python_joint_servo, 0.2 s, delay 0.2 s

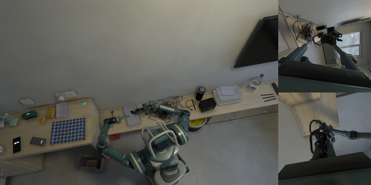R joints 39 44 -47 105 124 -34 115, 485 -39 298, 25 96 -7, -97 26 1, 15. L joints 91 36 -119 73 12 67 129, 502 62 281, -21 -97 -14, -45 -3 89, 110. Torso joints 151. Base. Camera -240 236 1998, 46 -21 -86, -52 -85 -7
right.servo_j([0.674, 0.768, -0.820, 1.828, 2.165, -0.595, 2.009])
right.gripper.move(0.015)
left.servo_j([1.588, 0.635, -2.071, 1.273, 0.215, 1.164, 2.244])
left.gripper.move(0.110)
torso.move(0.151)
base.move(0.000, 0.000, 0.000)

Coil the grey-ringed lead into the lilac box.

right.servo_j([0.676, 0.766, -0.819, 1.824, 2.169, -0.603, 2.006])
right.gripper.move(0.008)
left.servo_j([1.385, 0.489, -2.007, 0.989, 0.400, 1.449, 2.438])
